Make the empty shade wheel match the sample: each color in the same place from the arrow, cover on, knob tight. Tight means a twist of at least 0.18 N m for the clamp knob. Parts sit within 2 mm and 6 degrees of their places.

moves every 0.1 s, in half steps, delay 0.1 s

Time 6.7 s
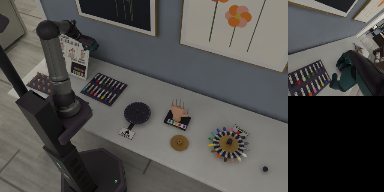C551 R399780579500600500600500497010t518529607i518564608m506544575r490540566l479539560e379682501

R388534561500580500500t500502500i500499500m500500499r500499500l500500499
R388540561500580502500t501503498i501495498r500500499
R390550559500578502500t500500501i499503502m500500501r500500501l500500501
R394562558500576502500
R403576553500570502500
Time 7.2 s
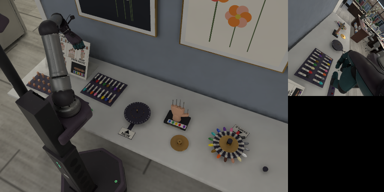C551 R375787592500600500581500442003t518533605i519559606m506543573r490540565l479539559e368701527

R418590547502560500500
R440592533502546500500
R463582520502528502500
R483560508502514502500
R496532502
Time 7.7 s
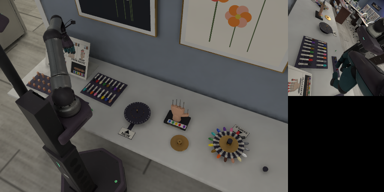C551 R358805602501600500552499414005t518532606i518562608m506543574r490540566l479539560e361726543

hold
hold
hold
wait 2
R503498494
R503496494
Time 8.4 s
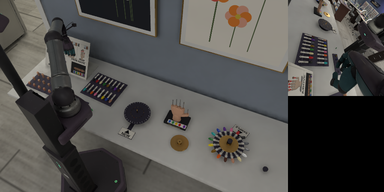C551 R358809602500600500550500413005t518532606i518562608m506543574r490540566l479539560e361729544

hold
hold
hold
R512500485500496500500
R527502473500490500500
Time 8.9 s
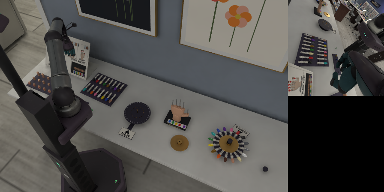C551 R358809602500600500550500413005t518532606i518562608m506543574r490540566l479539560e361728544

R552508450500480500500e523436475
R575514430500472500500
R593530412500464500500
R604546402500460500500
R609568400500458500500
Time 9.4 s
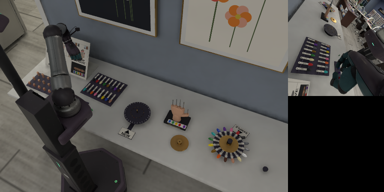C551 R371813591500600500564500423005t518532606i518562608m506543574r490540566l479539560e366715538

R604586404500460500500
R595606413498464500500e522496501
R582624421500468500500e516524520
R566642435500474500500e505556541
R553652448500480500500e496580554
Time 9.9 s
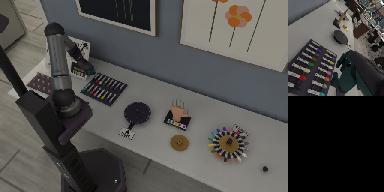C551 R391834572500600500582500443005t518532606i518562608m506543574r490540566l479539560e371709534

R536652464500486500500e489600559
R523642475e487606555
R512614485e487594543
R505584491500498498500e491572529
R502546496e494546517
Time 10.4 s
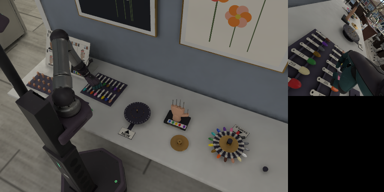C551 R397863566500600500587500450005t518532606i518562608m506543574r490540566l479539560e369727545

R500522498
R500504498502500500500
hold
hold
R500498498
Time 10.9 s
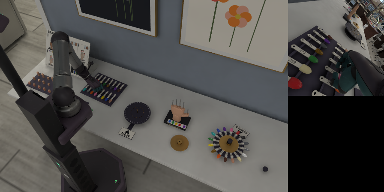C551 R397867566500600500587500450005t518532606i518562608m506543574r490540566l479539560e369733547

hold
hold
hold
R500500500
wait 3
R501504494
R501510492500500502500
R501514492
